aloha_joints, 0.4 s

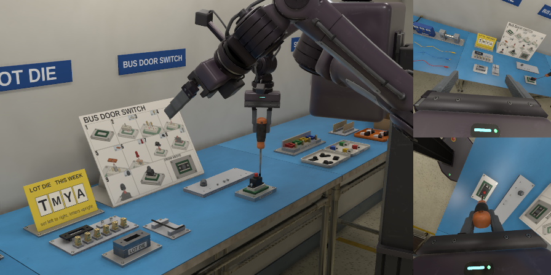R joints 114 49 -121 130 -71 3 -124, 358 -185 1115, 1 -1 -100, 93 36 0, 31. L joints 113 147 -67 132 -83 34 -99, 255 463 1328, 73 -23 -64, -16 -97 16, 110. Torso joints 918. Base. Camera -199 1287 1510, 44 -86 -26, -89 -46 0
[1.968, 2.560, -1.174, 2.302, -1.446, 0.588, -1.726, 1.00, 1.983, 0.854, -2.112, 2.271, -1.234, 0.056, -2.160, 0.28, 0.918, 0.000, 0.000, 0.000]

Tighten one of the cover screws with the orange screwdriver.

[1.968, 2.561, -1.174, 2.303, -1.446, 0.588, -1.727, 1.00, 1.976, 0.864, -2.116, 2.273, -1.227, 0.053, -2.167, 0.20, 0.918, 0.000, 0.000, 0.000]
